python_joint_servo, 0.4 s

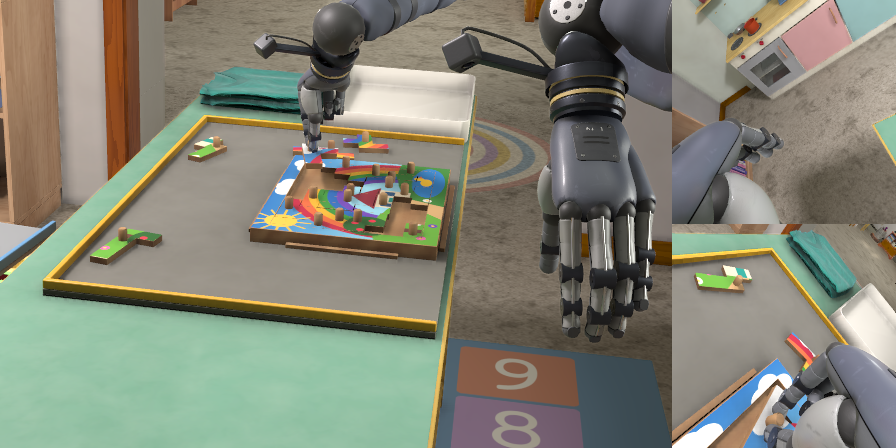R joints 32 65 -54 113 36 -107 129, 411 -430 87, -2 0 -100, 2 -100 0, 2, tips 15 33 124, 16 56 126, 7 44 71, -10 41 63, -22 39 56. L joints 82 86 -90 135 55 -108 127, 359 430 231, 0 0 -100, -17 -99 0, 96, tips 15 12 123, 21 -106 124, 4 -106 125, -13 -107 122, -28 -104 102. Torso joints 721. Base. Camera 707 1185 595, -19 -91 -37, -98 19 5
right.servo_j([0.563, 1.138, -0.951, 1.968, 0.620, -1.862, 2.250])
right.gripper.move(0.002)
right.move_thumb(0.015, 0.033, 0.124)
right.move_index(0.016, 0.056, 0.126)
right.move_middle(0.007, 0.044, 0.071)
right.move_ring(-0.010, 0.041, 0.063)
right.move_little(-0.022, 0.039, 0.056)
left.servo_j([1.435, 1.499, -1.571, 2.364, 0.963, -1.893, 2.210])
left.gripper.move(0.096)
left.move_thumb(0.015, 0.012, 0.123)
left.move_index(0.021, -0.106, 0.124)
left.move_middle(0.004, -0.106, 0.125)
left.move_ring(-0.013, -0.107, 0.122)
left.move_little(-0.028, -0.104, 0.102)
torso.move(0.721)
base.move(0.000, 0.000, 0.000)

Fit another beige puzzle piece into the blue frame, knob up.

right.servo_j([0.543, 1.121, -0.887, 1.852, 0.704, -1.914, 2.379])
right.gripper.move(0.000)
right.move_thumb(0.015, 0.036, 0.123)
right.move_index(0.016, 0.052, 0.125)
right.move_little(-0.021, 0.039, 0.057)
